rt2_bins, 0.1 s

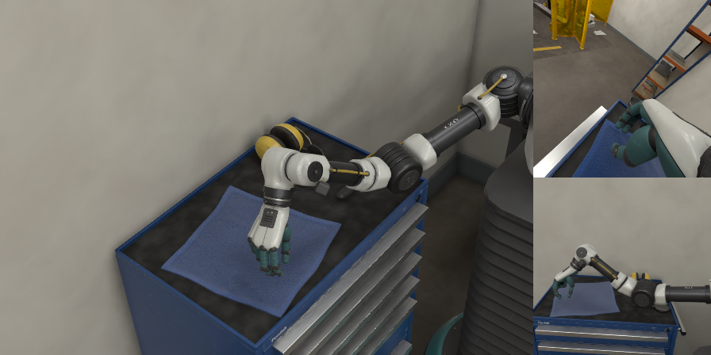R 683 -346 97, -3 14 -99, 98 22 0, 24, tips 15 27 124, 24 66 125, 6 66 125, -10 40 66, -21 39 60. Camera 1524 428 1345, -55 -52 -66, -65 75 -5

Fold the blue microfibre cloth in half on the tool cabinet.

0 136 133 122 122 126 128 193 128 128 128 128 128 128 128 128 128 128 128 128 128 128 128
